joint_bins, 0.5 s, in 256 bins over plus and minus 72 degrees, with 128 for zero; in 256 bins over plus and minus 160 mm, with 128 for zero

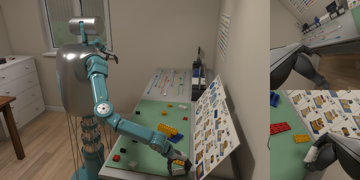R joints -24 55 33 61 86 -44 -40, 267 -716 29, 0 0 -100, 96 -29 0, 59, tips 15 11 124, 24 84 126, 6 84 125. L joints -52 69 67 130 73 -69 22, 350 446 276, 0 0 -100, -100 0 0, 96, tips 15 12 123, 21 -106 124, 4 -106 125. Torso joints 383. Base. Camera -228 -1336 781, 38 84 -39, 90 -43 -3

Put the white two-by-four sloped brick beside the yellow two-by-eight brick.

103 127 141 156 116 132 160 114 129 132 126 128 126 127 128 125 127 128 128 128 128 128 128 128 255 128 128 128 128 128 128 128 128 128 128 128 128 128
